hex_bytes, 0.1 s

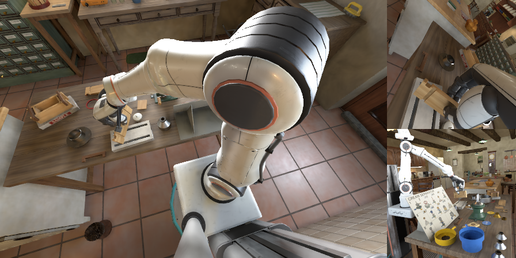R -345 586 351, 4 98 19, -100 3 6, 8, tips 22 56 174, 33 86 176, 9 85 177, -15 61 80, -32 59 73. Base. Camera 739, 0 88 47, 100 0 0

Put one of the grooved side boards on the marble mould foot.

7D281B8087F98278DBFFF800800800800800800800800800800800800800800800800800800
